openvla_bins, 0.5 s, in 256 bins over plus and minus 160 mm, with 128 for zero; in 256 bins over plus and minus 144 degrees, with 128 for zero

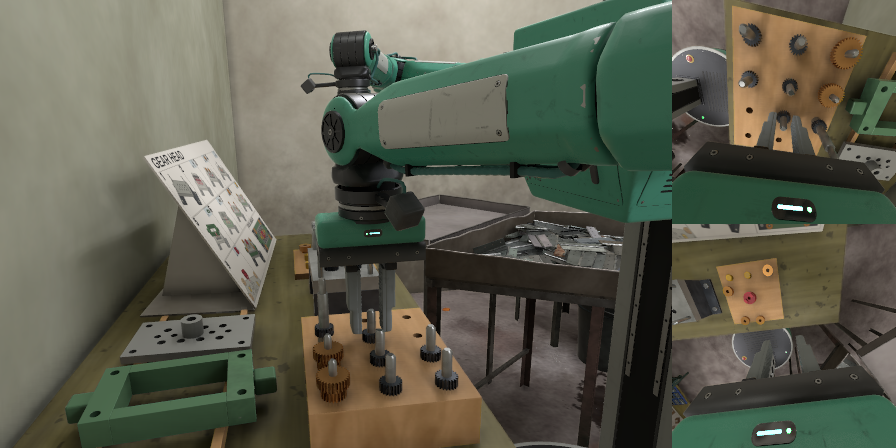R 38 -144 956, 3 97 23, -17 -23 96, 36. L 39 107 508, 4 97 24, -99 6 -9, 22. Camera 1141, -4 -97 -24

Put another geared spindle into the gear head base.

128 128 128 128 128 128 83 128 128 128 128 128 128 0
